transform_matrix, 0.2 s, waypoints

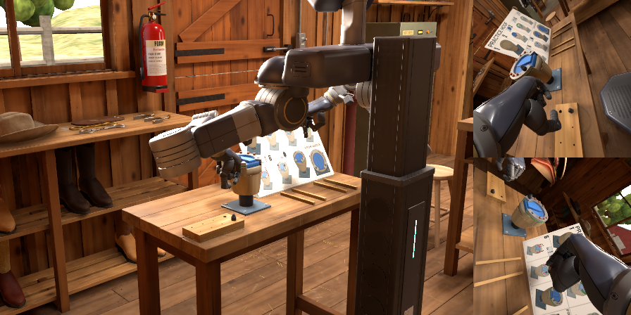R 369 -244 1018, 25 0 -97, 63 76 16, 0, tips 21 44 80, 17 48 125, 7 44 74, -10 40 66, -22 39 60. L 324 151 925, -1 0 -100, -39 92 0, 14, tips 17 -27 106, 17 -67 107, 7 -44 74, -10 -40 66, -21 -39 59. Base. Camera -748 1137 1394, 71 -66 -25, -69 -73 -1
right matrix: -0.731 0.634 0.253 0.369 0.654 0.756 -0.003 -0.244 -0.193 0.163 -0.968 1.018; gripper: 0.000; thumb: 0.021 0.044 0.080; index: 0.017 0.048 0.125; middle: 0.007 0.044 0.074; ring: -0.010 0.040 0.066; little: -0.022 0.039 0.060
left matrix: -0.921 -0.389 -0.006 0.324 -0.389 0.921 -0.001 0.151 0.005 0.002 -1.000 0.925; gripper: 0.014; thumb: 0.017 -0.027 0.106; index: 0.017 -0.067 0.107; middle: 0.007 -0.044 0.074; ring: -0.010 -0.040 0.066; little: -0.021 -0.039 0.059
base: 0.000 0.000 0.000

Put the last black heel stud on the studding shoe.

right matrix: -0.731 0.633 0.253 0.369 0.654 0.756 -0.003 -0.244 -0.193 0.163 -0.967 1.018; little: -0.022 0.039 0.059
left matrix: -0.773 -0.634 -0.006 0.324 -0.634 0.773 -0.003 0.151 0.006 0.002 -1.000 0.892; index: 0.017 -0.068 0.108; little: -0.021 -0.039 0.058
